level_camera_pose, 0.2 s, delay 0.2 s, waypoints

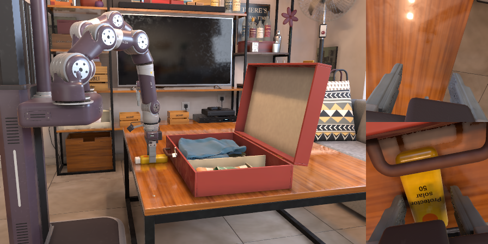R -137 398 1305, 0 100 0, 22 0 -98, 67. L -201 206 1673, 0 100 -1, -98 0 -22, 70. Base. Camera 423, 0 18 98, 100 0 0
R466599576500600500522500402067 L450552668500600499402500478070 B500500500

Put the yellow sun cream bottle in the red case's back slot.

R466599576500600500522500402058 B500499500
